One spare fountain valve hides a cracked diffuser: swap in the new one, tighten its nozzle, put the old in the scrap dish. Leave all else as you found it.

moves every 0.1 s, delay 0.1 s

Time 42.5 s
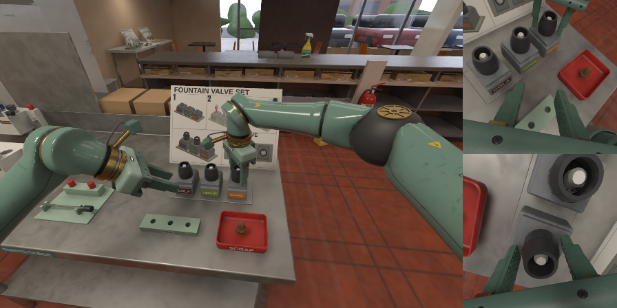C536 R506604360500600500453500588051e561538315 L464585336559571538554500416040e390579266 E493536

R500499498500500500460
R500499498500500500490
R500499498500504500490
R500499498500520500490
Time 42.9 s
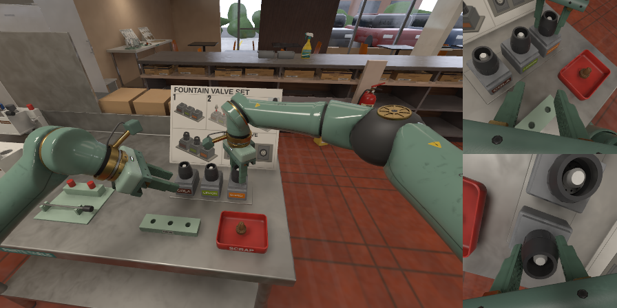C536 R506604360500600500453500588042e561538314 L464585336559571538554500416040e390579266 E493536

R500499498500538500500
R500500498500550501500
R500500498501555501500
R500500498501557500500e502509500
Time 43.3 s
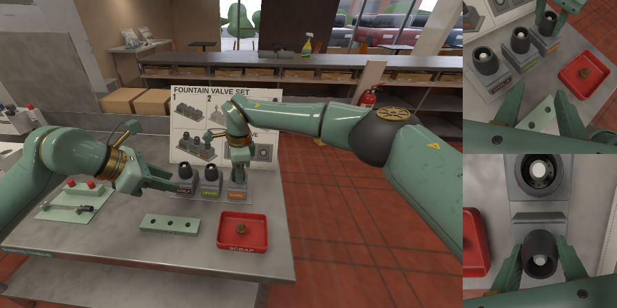C536 R506604360500600500508500600042e561540315 L464585336559571538554500416040e390579266 E493536

R500500498501557500500
R500500498501558500500
R500500498502557500500
R500500498502557500500
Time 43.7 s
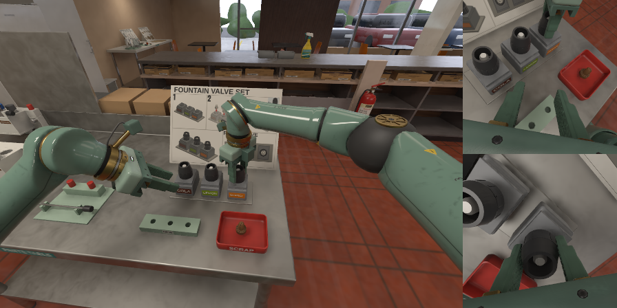C536 R506604360500600499579501561042e561543315 L464585336559571538554500416040e390579266 E493536

R500500498502557500500
R500500498502557500500
R500500497501557499500
R500500497501557499500
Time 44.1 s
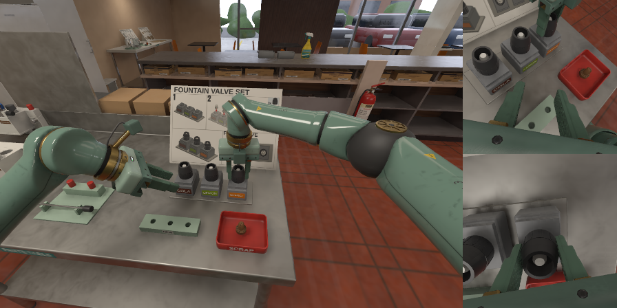C536 R506604360499600500598501482042e562546315 L464585336559571538554500416040e390579266 E493536

R500500497501557499500
R499500497501558499500
R499500497500558500500e499511499
R499500497500557500500
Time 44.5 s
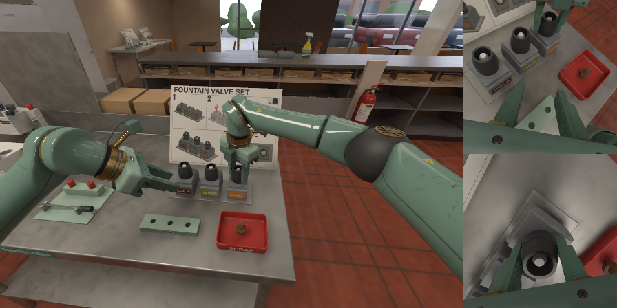C536 R506604360500600500553500415042e562549314 L464585336559571538554500416040e390579266 E493536

R499500497500557500500
R499500497501557500500
R499500497501556500500
R499500497501547500500
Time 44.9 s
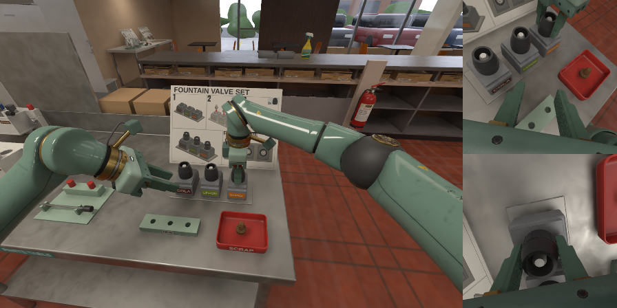C536 R506604360500600500473500404042e561552314 L464585336559571538554500416040e390579266 E493536

R499500497501537500500
R499500497501527500500
R499500497501521500500
R499500497501516500500
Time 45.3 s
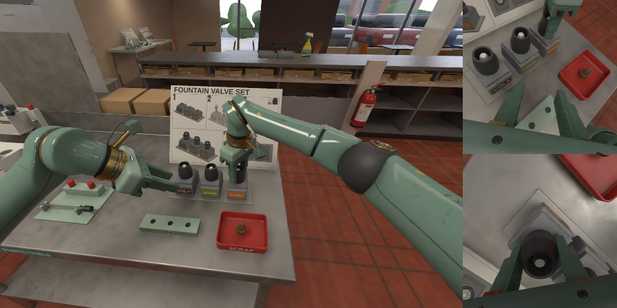C536 R506604360500600499431499427042e561554314 L464585336559571538554500416040e390579266 E493536

R499500497501514500500
R499500497501511500500
R499500497501509499500
hold
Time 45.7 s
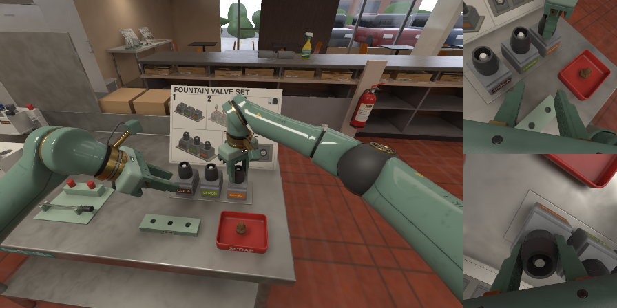C536 R506604360499600500421499439042e561555314 L464585336559571538554500416040e390579266 E493536

hold
R500499499500500500500
hold
hold
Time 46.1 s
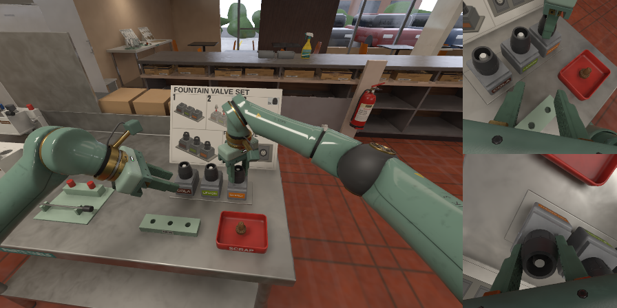C536 R506604360500600500420500440041e561555314 L464585336559571538554500416040e390579266 E493536

hold
R500499499500500500521
hold
hold
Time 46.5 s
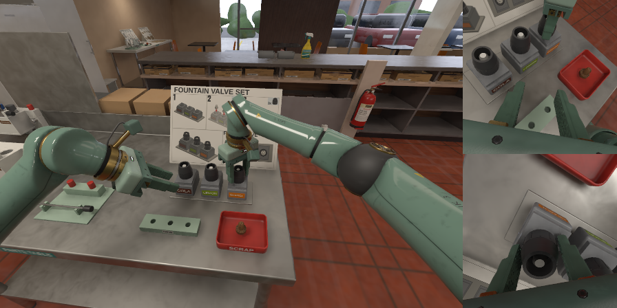C536 R506604360500600500420500440062e561555314 L464585336559571538554500416040e390579266 E493536

hold
R500499499
R499489499500504500500
R499475498
R503464495
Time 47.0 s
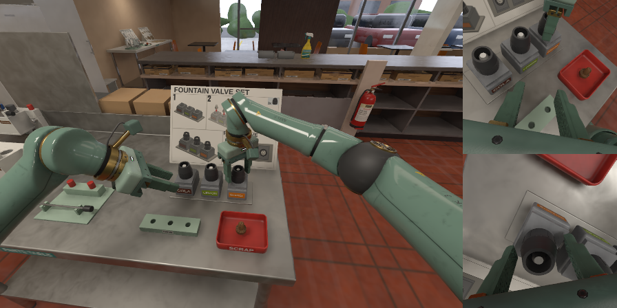C536 R505599360500600500418500443062e561552314 L464585336559571538554500416040e390579266 E493536

R510460492
R522464484
R534472475
R541477470
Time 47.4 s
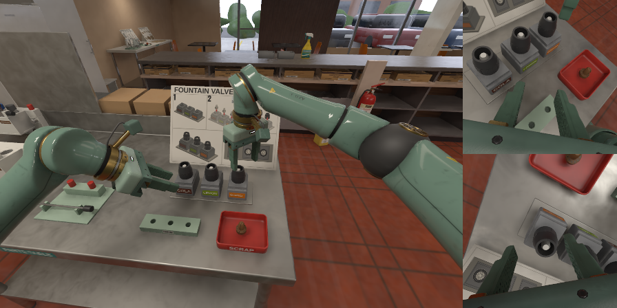C536 R514585354500600501418500443062e573545314 L464585336559571538554500416040e390579266 E493536

R542479469
R534482474
R524487482
R513493490
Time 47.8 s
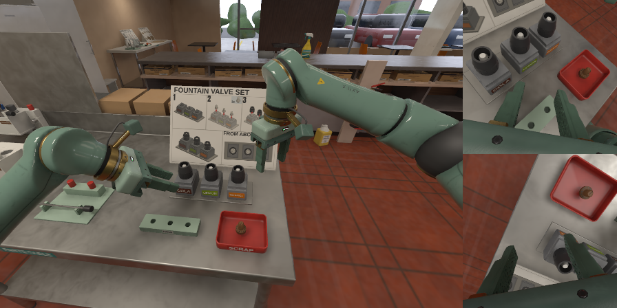C536 R528577344500600501418500443062e589542310 L464584336559571538554500416040e390579266 E493536

hold
R501500498
hold
hold
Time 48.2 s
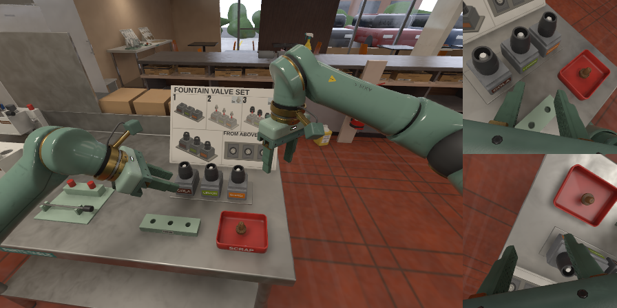C536 R530577342500600500418500443062e591541309 L464585336559571538554500416040e390579266 E493536

hold
hold
hold
hold
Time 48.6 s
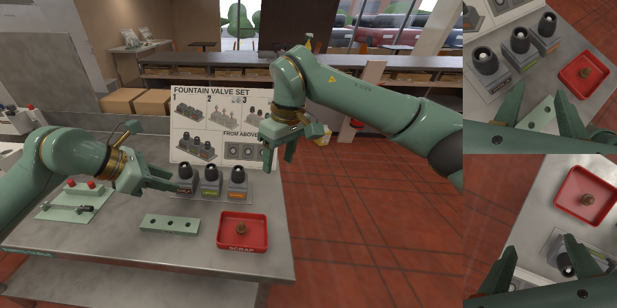C536 R530577342500600500418500443062e591541309 L464585336559571538554500416040e390579266 E493536

hold
hold
hold
hold
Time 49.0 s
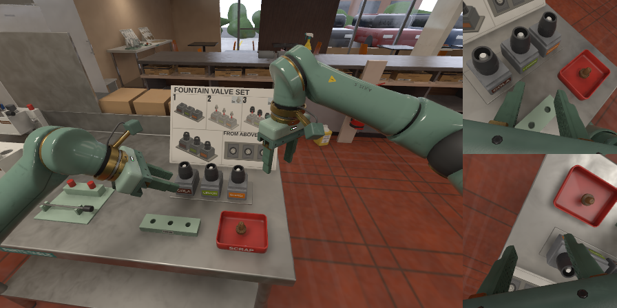C536 R530577342500600500418500443062e591541309 L464585336559571538554500416040e390579266 E493536

done
